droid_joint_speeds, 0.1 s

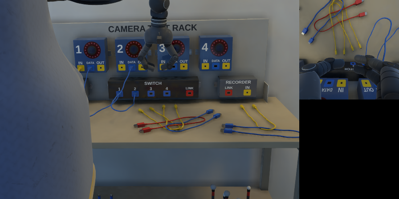R joints 112 44 -128 89 -61 12 52, 877 -398 984, 12 3 -99, 12 99 5, 23, tips 0 -23 159, 15 22 160, -15 22 160. Torso joints 746. Camera -501 -284 1294, 95 -5 -30, -7 -100 -3

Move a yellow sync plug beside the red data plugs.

[-0.42, -0.03, 0.02, -0.36, 0.39, 0.04, -0.15, 0.85, 0.000, 0.000, 0.000, 0.000, 0.000, 0.000, 0.000, 0.000, 0.000, 0.011]
